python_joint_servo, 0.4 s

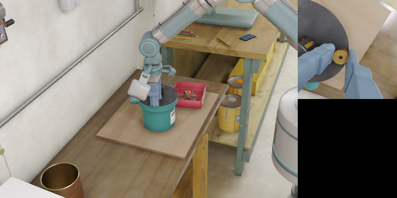R joints -22 40 90 1 50 5, 593 225 171, -1 1 -100, -27 96 1, 25. Torso joints 204. Base. Camera -58 1294 1017, 45 -70 -55, -86 -50 -6
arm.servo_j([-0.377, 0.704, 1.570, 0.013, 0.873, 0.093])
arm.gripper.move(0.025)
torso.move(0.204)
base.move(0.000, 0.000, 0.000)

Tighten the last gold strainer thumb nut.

arm.servo_j([-0.374, 0.721, 1.540, -0.006, 0.886, 1.051])
arm.gripper.move(0.000)
